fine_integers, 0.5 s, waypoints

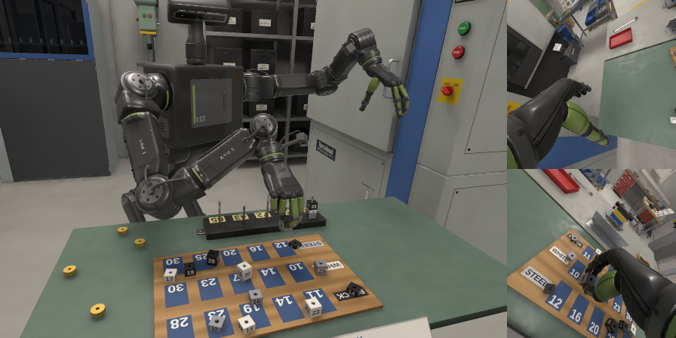R 491 -91 117, 1 1 -100, 94 -35 1, 19, tips 15 29 124, 24 63 125, 6 63 125, -10 41 57, -21 40 52. L 501 330 336, 0 0 -100, -100 0 0, 96, tips 15 12 123, 21 -106 124, 4 -106 125, -13 -107 122, -28 -104 102. Base. Camera 880 -625 480, -65 68 -34, 72 69 3
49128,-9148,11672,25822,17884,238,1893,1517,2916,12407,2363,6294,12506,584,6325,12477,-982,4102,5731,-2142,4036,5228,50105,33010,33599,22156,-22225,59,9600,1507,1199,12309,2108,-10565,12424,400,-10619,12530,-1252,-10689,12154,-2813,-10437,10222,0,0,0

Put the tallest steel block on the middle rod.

44023,-5804,13923,26418,16960,73,408,1631,4553,11947,2238,5371,12226,548,5491,12158,-980,4339,5557,-2135,4117,5167,50157,32942,33577,22158,-22224,51,9600,1507,1198,12309,2108,-10565,12424,400,-10619,12530,-1252,-10689,12154,-2813,-10437,10222,8,4,0
